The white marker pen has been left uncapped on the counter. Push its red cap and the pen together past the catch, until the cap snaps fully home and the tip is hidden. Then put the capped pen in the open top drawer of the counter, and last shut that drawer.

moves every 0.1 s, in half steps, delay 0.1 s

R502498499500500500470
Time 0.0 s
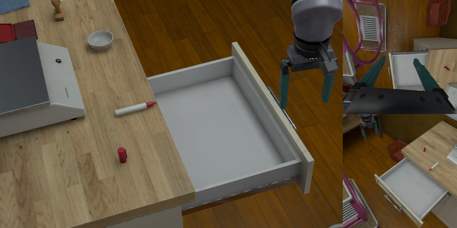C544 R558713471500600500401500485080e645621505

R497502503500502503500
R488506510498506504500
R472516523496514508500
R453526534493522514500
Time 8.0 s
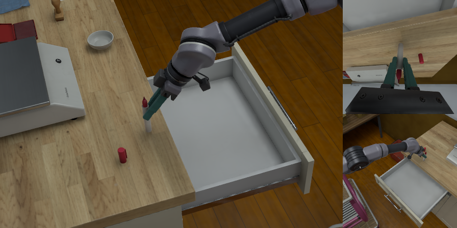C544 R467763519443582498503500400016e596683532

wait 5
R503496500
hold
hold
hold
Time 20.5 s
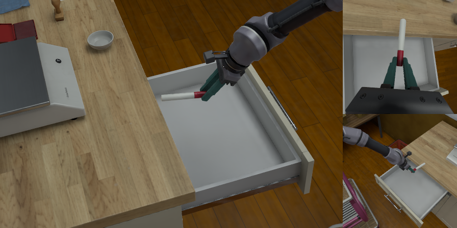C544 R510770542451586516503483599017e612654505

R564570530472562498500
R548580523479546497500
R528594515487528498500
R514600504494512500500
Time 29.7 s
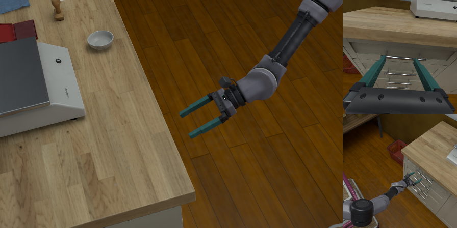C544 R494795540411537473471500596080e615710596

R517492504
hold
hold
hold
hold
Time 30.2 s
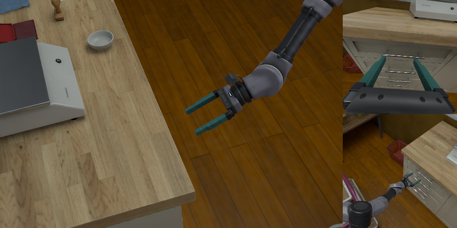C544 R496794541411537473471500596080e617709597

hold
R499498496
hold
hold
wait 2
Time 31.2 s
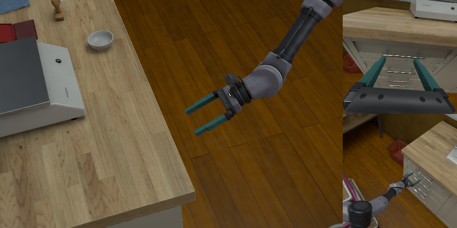C544 R496794540411537473471500596080e616709597

hold
hold
hold
hold
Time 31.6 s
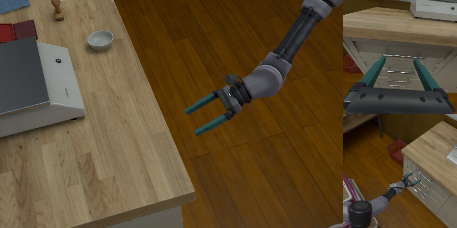C544 R496794540411537473471500596080e616709597

done
